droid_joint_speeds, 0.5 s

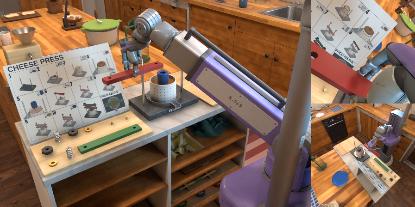R joints -31 121 78 -16 -87 24, 571 272 231, 0 0 -100, 100 5 0, 31, tips 14 21 122, 24 66 123, 6 68 122, -8 28 65, -17 31 57. Torso joints 562. Camera -383 698 698, 76 -42 -50, -50 -87 -3

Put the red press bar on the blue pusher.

[0.44, 0.15, 0.013, 0.26, -0.08, -0.40, 0.83, 0.000, 0.000, 0.000, 0.000, 0.000, 0.000, 0.000, 0.000, 0.000, 0.000, 0.000, 0.000, 0.000, 0.000, 0.000, 0.000]
